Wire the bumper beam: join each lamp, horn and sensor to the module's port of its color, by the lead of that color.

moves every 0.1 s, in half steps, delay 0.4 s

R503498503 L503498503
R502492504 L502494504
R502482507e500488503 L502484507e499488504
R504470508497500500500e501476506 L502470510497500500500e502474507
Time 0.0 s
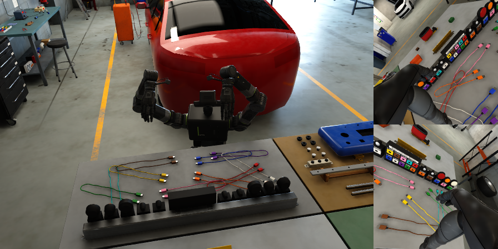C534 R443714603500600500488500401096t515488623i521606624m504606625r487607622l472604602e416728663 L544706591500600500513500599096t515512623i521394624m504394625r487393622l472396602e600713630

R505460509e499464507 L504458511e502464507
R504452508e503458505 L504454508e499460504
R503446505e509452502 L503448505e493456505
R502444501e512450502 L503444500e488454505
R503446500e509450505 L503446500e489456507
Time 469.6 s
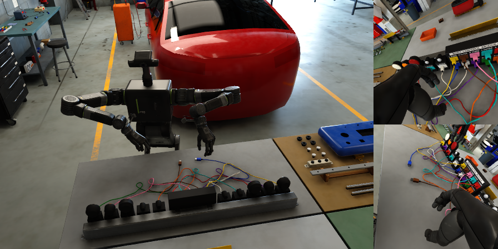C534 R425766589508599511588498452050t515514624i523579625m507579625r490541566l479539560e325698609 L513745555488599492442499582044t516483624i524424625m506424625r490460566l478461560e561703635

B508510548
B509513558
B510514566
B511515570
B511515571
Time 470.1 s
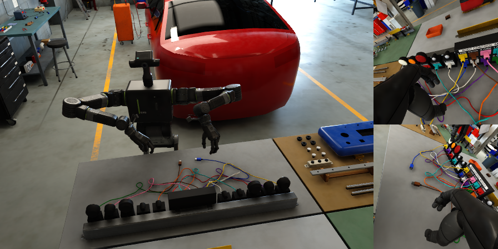C534 R432766587508599511591498458050t515514624i523579625m507579625r490541566l479539560e330698603 L523745560489599492436500577044t516483624i524424625m506424625r490460566l478461560e564703641

B510514568
B509512561
R496498502 B508511550
B506508538
B504505524
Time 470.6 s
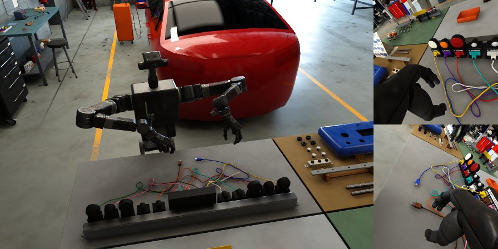C534 R462766585504599513599498483050t515514624i523579625m507579625r490541566l479539560e358698574 L557745581491599489419499558044t516483624i524424625m506424625r490460566l478461560e575703669

hold
hold
R496502502t500501500 B500500500
R496516505500502500500t500507500i500494500m499495500
R501538508500504500500t500511500i500489500m499489500
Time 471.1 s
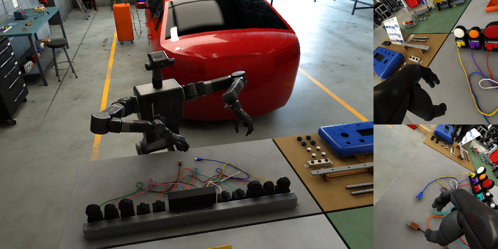C534 R480766587502599513600498498050t515514624i523579625m507579625r490541566l479539560e380698559 L574745598493599488411499546044t516483624i524424625m506424625r490460566l478461560e579703690

R500564513500508500500t500505500i500498500m500498500
R496582515500510500500t501517497i499493499m500493499r500500498l500500498
R494584513498510499500t500501500i500497500m500498500r500500501l500500499
R495580512498508499500t500501500l501500500
R495564509500506500500t500500501m500499500r500500501l500500501
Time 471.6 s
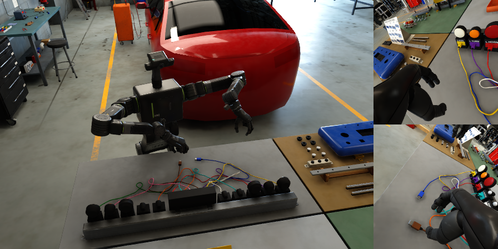C534 R479771588502599513600498496035t515522624i524572625m506572625r490541566l479539560e382700558 L573745598493599488411499546044t516483624i524424625m506424625r490460566l478461560e579703691

R496546505t502518495i499492498m500492497r499500498l500500499
R499530502t500500501i500499500m500499500r499500500l500500501
R499518502t501511497i499492499m500493499r500500499l500500499
R497508500t499488503i501504501m500503502r500500501l500500501
Rt499491502
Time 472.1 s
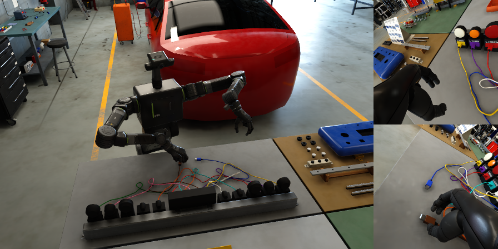C534 R479791591503599513599498489026t515528624i523568625m506569625r491541566l479539559e385717555 L573745598493599488411499546044t516483624i524424625m506424625r490460566l478461560e579703691

Rt499489502
Rt499496501
Rt500500499
R500496500498498499500t500508499i500496500m500496500
R501496498498494499500
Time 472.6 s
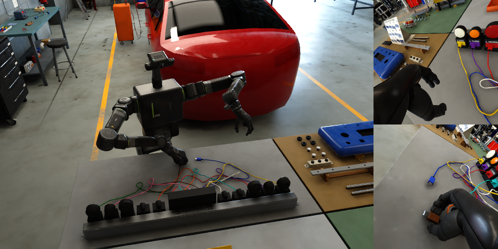C534 R479795591503599513599498489027t515526625i524568625m506568625r490540566l478539560e385721555 L574745598493599488411499546044t516483624i524424625m506424625r490460566l478461560e579703691

R501496498501494498500t500504500i500496500m500495500
R501498498501496498500t500503500i500495500m500495500
R498498499500498500500
R497498500t500501500i500495500m500495500
R497500500i500499500m500499500
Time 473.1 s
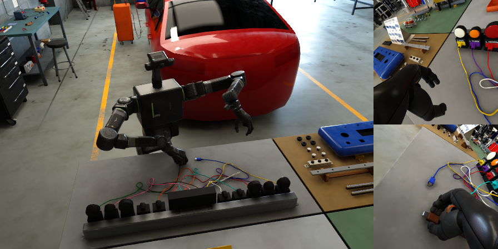C534 R479795591503599513600498491019t515531624i524565625m506564625r490540566l478539560e386721555 L574745598493599488411499546044t516483624i524424625m506424625r490460566l478461560e579703691

R497502500t501506498i499498499m500498498r500500499l501500499
R497506500t501512497i499497499m500497498r500500497l501500497
R497510500m500496498
Rt501511497i499495498r500500497l501500497
R499502502r500500497l501500497
R499500502
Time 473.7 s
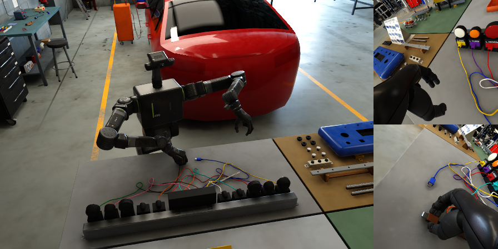C534 R479795591503599513600498492015t515531624i524561626m506561625r490540566l479539559e386720555 L573745598493599488411499546044t516483624i524424625m506424625r490460566l478461560e579703691

Rr500500497l500500498
Rr500501497l500500498
hold
Rr500501497l500501498
R497500500t501513496i499494498m499494498
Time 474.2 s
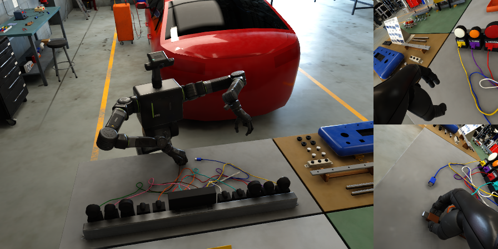C534 R479795591503599513600498492014t515532624i523561625m506561625r490540561l479539555e386720555 L573745598493599488411499546044t516483624i524424625m506424625r490460566l478461560e579703691

R497494500t502521492i499490497m499490496r500501499
R497484500t503525490i498488496m499489495r499501499l500501499
R498464499500502500500m500488495e496468499
R495444496500508500500r500501499l500501499e493456502
R490434490500520500500r500501499
R486432486500532500500
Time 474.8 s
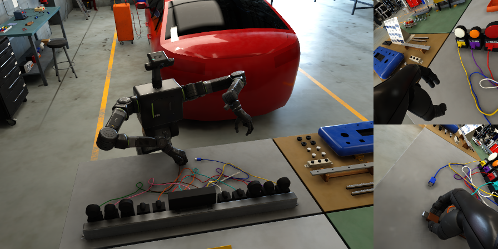C534 R479795591503599513600498492013t515533624i523561625m506561625r490541557l479540552e386720555 L574745598493599488411499546044t516483624i524424625m506424625r490460566l478461560e579703691

R478438479500544500500
R476440472500552500500
R475446471500556500500
R475450471500558500500
R473458467500558500500e495476503
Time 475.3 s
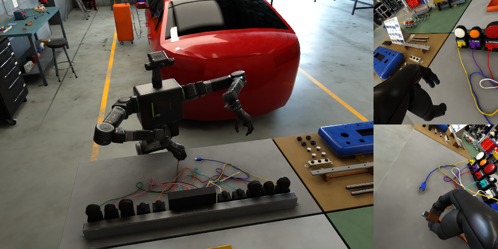C534 R478782589505599513598498479013t515534623i523561625m507561625r490543556l478541551e382712556 L574745598493599488411499546044t516483624i524424625m506424625r490460566l478461560e579703691

R469470462500556500500e497480503
R463482457499556502500e499484504
R460494454499558502500
R460498451500558500500
R461500450500558500500
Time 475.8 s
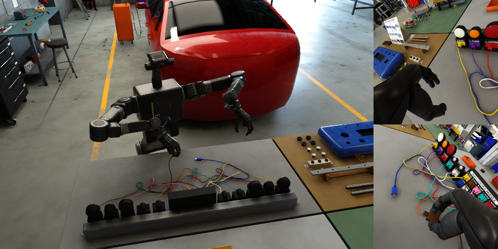C534 R472769581511599509576498435013t515534623i523561625m507561625r490543556l478541551e378708558 L573745598493599488411499546044t516483624i524424625m506424625r490460566l478461560e579703691

R460500448500556500500
R458500450499556502500
R458498450499558502500
R460498451500558500500t502523491
R461498450500558500500
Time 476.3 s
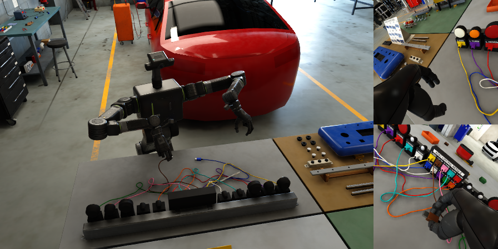C534 R462766569514599503533498406012t515534623i523561625m507561625r490543556l478541551e376706558 L573745598493599488411499546044t516483624i524424625m506424625r490460566l478461560e579703691

R461500450500558500500
R461500450499558502500e508490499 Le500500500
R460500451499556502500e509470502
R460498451500556500500e509458505
R461498450500556500500e513456506
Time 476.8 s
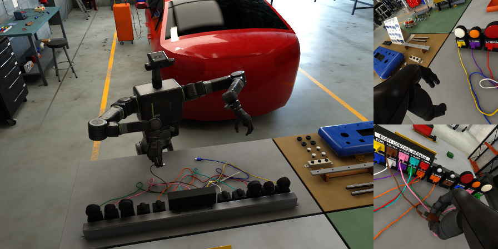C534 R452766555513599496482498402013t515533623i523561625m507561625r490543556l478541551e376707558 L573745598493599488411499546044t516483624i524424625m506424625r490460566l478461560e579703691

R462498448500556500500e517468504
R461504447502558501500e519476503
R464510439499558502500e524486499
R469518430499556502500e528502495
R474530424500552500500
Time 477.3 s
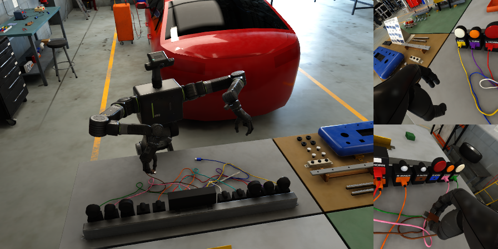C534 R441767540509599489431498427013t515533623i523561625m507561625r490543556l478541551e380699559 L573745598493599488411499546044t516483624i524424625m506424625r490460566l478461560e579703691

R480540421500550500500
R487550427499536502500
R494554435499522504500
R499550448
R502540460
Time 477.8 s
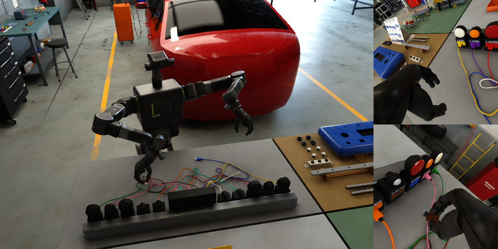C534 R434771525503599487406498465013t515533623i523561625m507561625r490543556l478541551e385699558 L574745598493599488411499546044t516483624i524424625m506424625r490460566l478461560e579703691

R500522474499498502500
R501510486
hold
hold
R497498500
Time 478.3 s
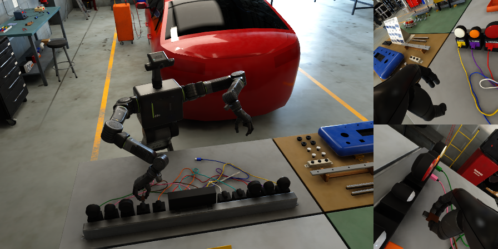C534 R432784509498599487401496484013t515533623i523561625m507561625r490543556l478541551e395709555 L574745597493599488411499546044t516483624i524424625m506424625r490460566l478461560e579703691

hold
hold
hold
R498498496501500498500
R499500489
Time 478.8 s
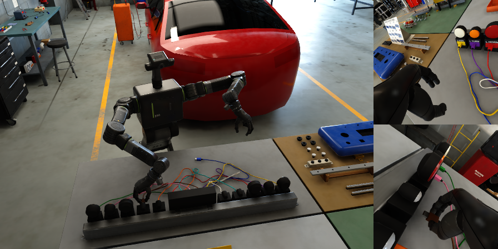C534 R433785507497599487402495483013t515533623i523561625m507561625r490543556l478541551e397711555 L574745598493599488411499546044t516483624i524424625m506424625r490460566l478461560e579703691

R503502481500500497500
R504502477500500497500
R502500478500500497500t501523491i499488496m498487494
R501500483
R499498489
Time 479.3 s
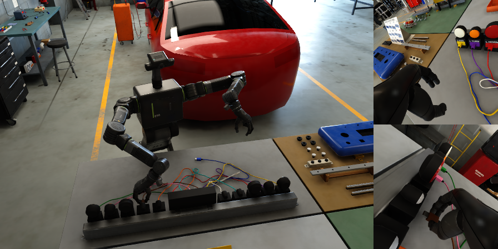C534 R433785505498599488401496483013t515533623i523561625m507561625r490543556l478541551e397711555 L573745598493599488411499546044t516483624i524424625m506424625r490460566l478461560e579703691

R499498492
hold
hold
R500498497
hold
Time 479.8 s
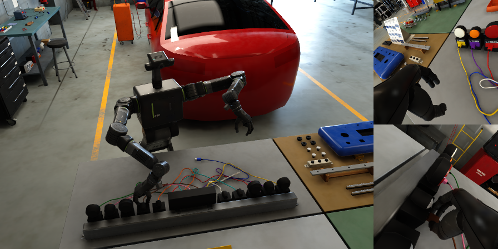C534 R434786501499599488401497484012t514533623i524561625m505561625r490543556l478541551e400713555 L573745598493599488411499546044t516483624i524424625m506424625r490460566l478461560e579703691

hold
hold
R501498498496500499500
R503498497494500498500
R502498494
R502498494500498500500
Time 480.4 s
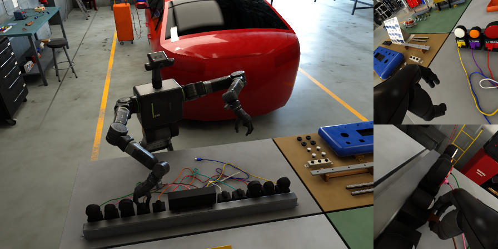C534 R434786500499599488401497484012t514534623i524561625m505561625r490543556l478541551e401713555 L573745598493599488411499546044t516483624i524424625m506424625r490460566l478461560e579703691

R501498498503498500500
R500498500
hold
R500498500500500500500
hold
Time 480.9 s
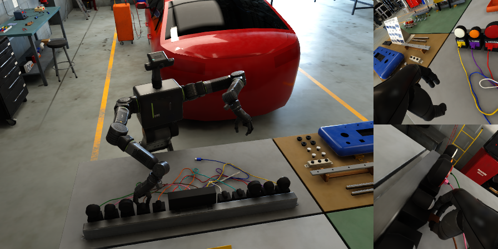C534 R434786500499599486401497484012t514534623i524561625m505561625r490543556l478541551e401713555 L573745598493599488411499546044t516483624i524424625m506424625r490460566l478461560e579703691

hold
Rt502517494i499490497m501491496
Rt501506499i500497499m500497499
Rt500499500i500501500m500501500
R500498500t500499500i500501500m499501500
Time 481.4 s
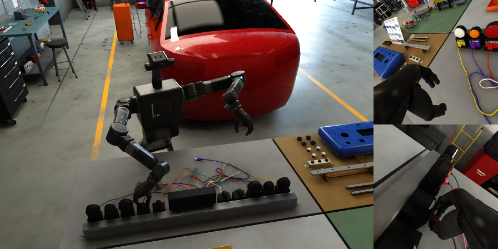C534 R434786500499599487401497484012t514534623i524561625m505561625r490543556l478541551e401713555 L573745598493599488411499546044t516483624i524424625m506424625r490460566l478461560e579703691

Rt500498500i500502500m500502500
Rt500498500i500502500m500502500
Rt500497500i499502500m500502500
Rt500498500
R497498503r500499501l500499501
R495498509t501499500i500501500m501501500r500499502
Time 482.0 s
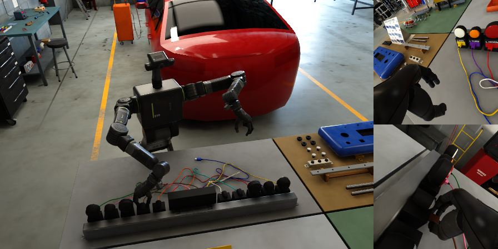C534 R434786500499599487401497483018t514531624i524564626m505563625r490543556l478541551e401713555 L574745597493599488411499546044t516483624i524424625m506424625r490460566l478461560e579703691

R493498521r500498506l500499504
R491498529r500499504l501499504
R491498536498502499500l501499506
R490498534t500499501m501500500r500498503
R493498528r500498503l501499504
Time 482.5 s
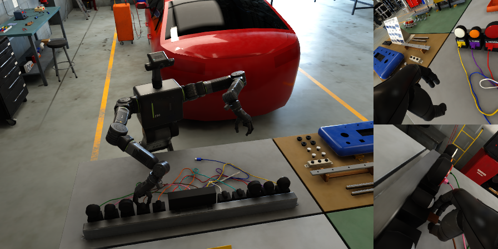C534 R434786501499599487401497483022t514529624i523566626m505566625r490541558l478540552e400712555 L574745598493599488411499546044t516483624i524424625m506424625r490460566l478461560e579703691

R493498515r500499503l500500502
hold
Rr500501501
R499498502r500501501
Rr500501501
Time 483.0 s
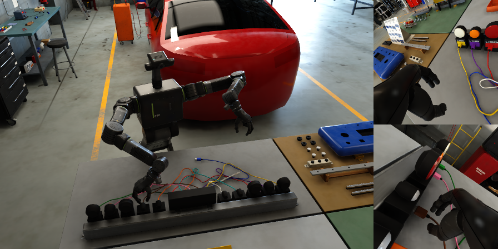C534 R433786508500599486401498484024t514527625i523566626m506566625r490539563l479539559e395711555 L573745598493599488411499546044t516483624i524424625m506424625r490460566l478461560e579703691

Rr500500501
Rt501504500i500496500m500497500r500500501
R498500499t501506500i500494500m500495500
R498502499t500506500i500494500m500495500
R500504500t500506500i500494500m500495500
R500502500t500505500i500494500m500495500
R498500499t500505500i500493500m500495500
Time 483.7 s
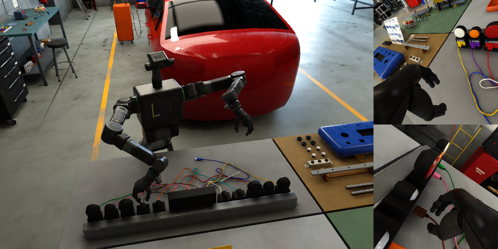C534 R433786509500599487401498484020t515529625i523564626m507564625r490540566l478539559e395711555 L573745598493599488411499546044t516483624i524424625m506424625r490460566l478461560e579703691

Rt500505500i500493500m500495500
R497498497t500506500i500498499m500495500
R498498496t500507500m500494500
R499498489t500509499m500494500
R500498482t501504498m500493499
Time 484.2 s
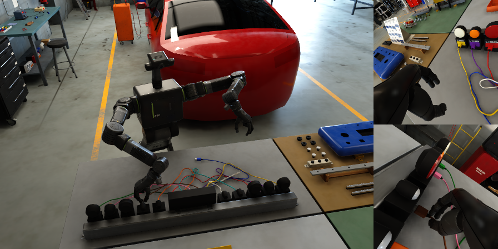C534 R433786508500599487401498484004t515537625i524556626m507556625r490540566l478539559e395711555 L574745598493599488411499546044t516483624i524424625m506424625r490460566l478461560e579703691

R502496476t502513495i499493498m499494496
R503494474t504529488i497485495m498488492r500501498l501500498
R505494475t506543479i495480492m498483489r500500497
R505496478t507545476i495479490m499481488l501500497
R508496481r500500497
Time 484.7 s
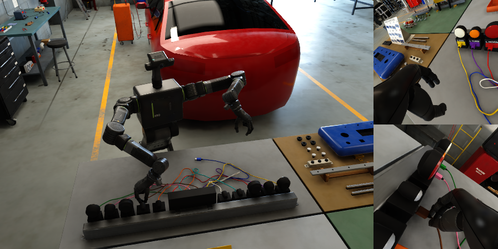C534 R433786507499599487401497484002t514537626i524556626m507551627r490540566l478539559e396712555 L573745598493599488411499546044t516483624i524424625m506424625r490460566l478461560e579703691

R511496483i493485492r500500497l501500498
R506498492i495483491r500500497l500500498
R501498498r500500497l500500498
R501498498l500500498
Rr500501497l500501498
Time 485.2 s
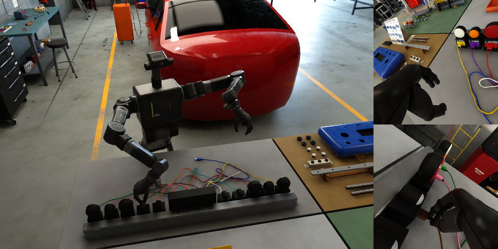C534 R432786505499599488401497485000t512540625i524552625m505552626r490540562l479539556e398713555 L573745598493599487411500546044t516483624i524424625m506424625r490460566l478461560e579703690

R501498498i496480490l500501498
hold
Rr499501499l500501499
Rt507537480i495484492m499484489
Rt504515493i498498498m500500496r500500503l500500502
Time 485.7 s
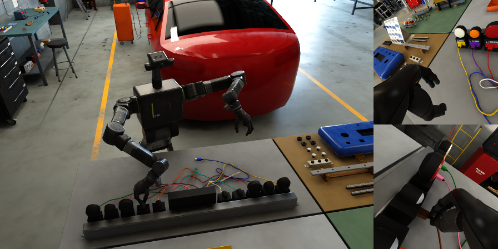C534 R433786505499599487401497485000t512540625i522553626m505552626r490540558l479540553e397712555 L573745598493599488411499546044t516483624i524424625m506424625r490460566l478461560e579703691

R504498495t502487499i500516500m501518499r500501505l501498505
Rt502477499i498518500m500523499r500499507l500499504
Rt502473500i499523500m500523501
Rt500483500i498516500m500511501r500498503l500500502
Rt500495500i499507500m500503500r500500502
Ri500499500m500499500r500500502
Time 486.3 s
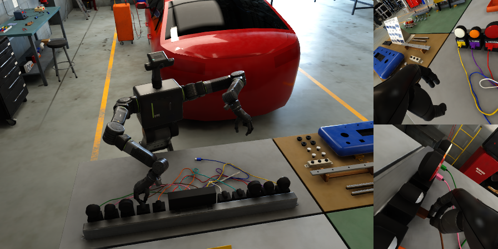C534 R433786506500599487401498484002t514540624i525557625m506556624r490541560l478540554e397712555 L573745598493599488411499546044t516483624i524424625m506424625r490460566l478461560e579703691

Rl500500502
hold
R497498500
R497496500l501500501
R496484505
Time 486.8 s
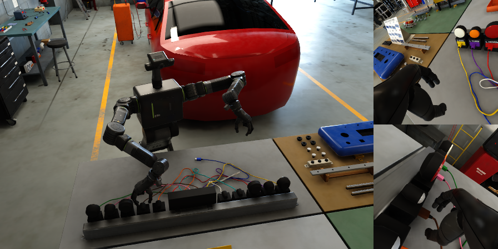C534 R433786505500599487401498484046t515516624i523578625m506577625r490540565l478539558e397712555 L573745598493599488411499546044t516483624i524424625m506424625r490460566l478461560e579703691

R496466515
R499446530500504500500
R505428551500508500500
R525432570500520500500e509456508
R549452585500536500500e546454510
R574474595500548500500e586460512
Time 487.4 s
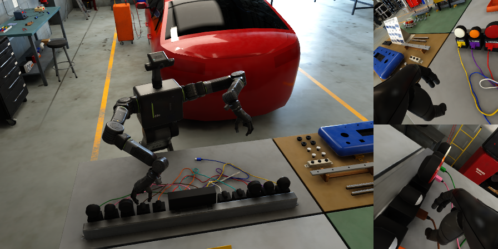C534 R433783506500599486401498484045t515517624i524576625m506577625r490540566l479539560e395710555 L574745597493599488411499546044t516483624i524424625m506424625r490460566l478461560e579703691

R585488599502556501500e595472517
R592494602503560500500e598486519
R595498602501562498500
R595498602500562500500
R592500602501562498500
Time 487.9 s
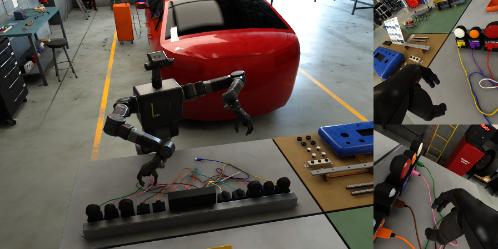C534 R442770524497599486400498507044t515517624i524576625m506577625r490540566l479539560e402699557 L573745598493599488411499546044t516483624i524424625m506424625r490460566l478461560e579702691

R592500602501562498500
R594500603501562498500
R594502603501562498500
R593506601501562498500e543546514
R592512599501560498500e535578508
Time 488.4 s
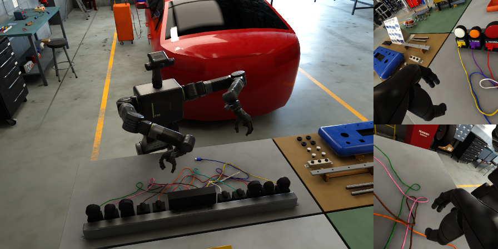C534 R466769550490599490418498558044t515517624i524576625m506577625r490540566l479539560e424700562 L574745598493599488411499546044t516483624i524424625m506424625r490460566l478461560e579702690

R590524601501560498500e531590510
R587532598501560498500e533578517
R586538594498558499500e536554522
R571534580498548499500e529538521
R551526558501534498500e520536517
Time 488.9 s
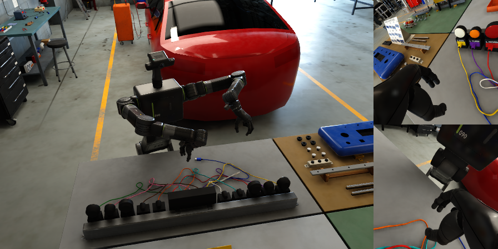C534 R491770576486599496460498592044t515517624i524576625m506577625r490540566l479539560e437710566 L574745598493599488411499546044t516483624i524424625m506424625r490460566l478461560e579702690

R529514534503522497500e508530509
hold
R502500504
hold
hold
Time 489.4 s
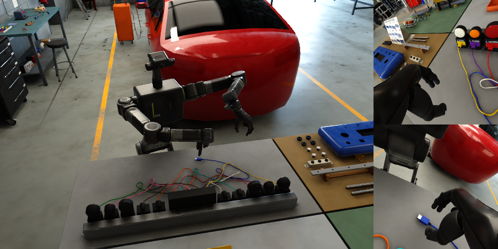C534 R510778597486599502503498600044t515517624i524576625m506577625r490540566l479539560e444724570 L574745598493599488411499546044t516483624i524424625m506424625r490460566l478461560e579703690

hold
hold
R489522504497500500500t500505500i500495500m500495500
R482544506496502502500
R481558505496502502500i500495500m500495500
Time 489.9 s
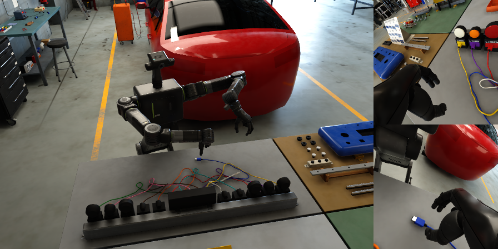C534 R512779599487599504507497600044t515517624i524576625m506577625r490540566l479539560e444726571 L573745597493599488411499546044t516483624i524424625m506424625r490460566l478461560e579702690

R485558503t500504500i500495500m500495500e492548504
R490548502498500499500t500504500i500496500m500495500e495546506
R496534502i500495500m500495500e499530507
R499514502t499504500i500495500m500495500
Rt499504500i500495500m500495500
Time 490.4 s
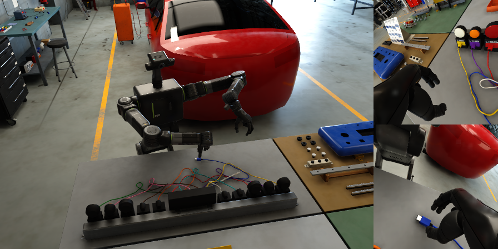C534 R510787600486599502508499600035t515521624i524571625m506572625r490540566l479539560e443730570 L573745598493599488411499546044t516483624i524424625m506424625r490460566l478461560e579702690

Rt500504500i500495500m500495500
R497498500t500504500i500495500m500495500
R497500500t500505500i500495500m500495500
R497504500i500495500m500495500
R497506500t500502499i499499499m500499499
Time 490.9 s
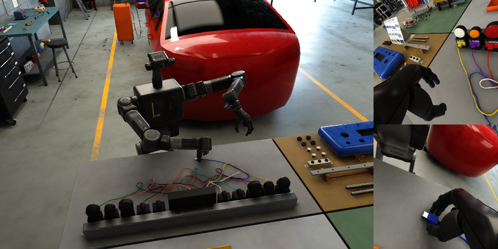C534 R509795600486599501508500600023t515526624i524564625m506564625r490540566l479539560e442736571 L574745598493599488411499546044t516483624i524424625m506424625r490460566l478461560e579702690

R497510500t501507498i499498499m500498499r500500498l500500499
R496508499t501512496i499496498m500497498r500500497l500500497
R497502497
Rt501512497i499495498r500500497l501500497
Rm500496499r500500497l501501498
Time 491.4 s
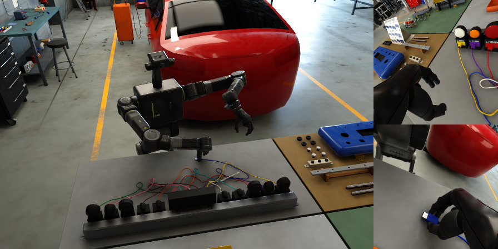C534 R509795600486599501508500600015t515529625i524559626m506559625r490540566l479539560e442737571 L573745598493599488411499546044t516483624i524424625m506424625r490460566l478461560e579702690

Rl501501498
Rr500500497l500500498
hold
R497498500t501517494i499491497m499493497r500501497l500500498
R497490500t502525491i498487496m499489496l500501498
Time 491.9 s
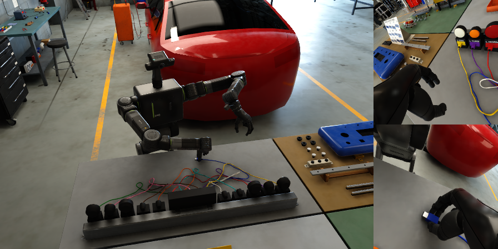C534 R509795600486599501508500600014t515531624i524559625m507559624r490540562l479540556e442737571 L574745598493599488411499546044t516483624i524424625m506424625r490460566l478461560e579702690

R494474498t502525490r500501498
R493450496500498500500t503525490m499488495r500501498l500501498
R481430489500488500500i498487495
R464414475500476500500t503525491r500501499
R444410458500464500500
R427416447500454500500r499502499
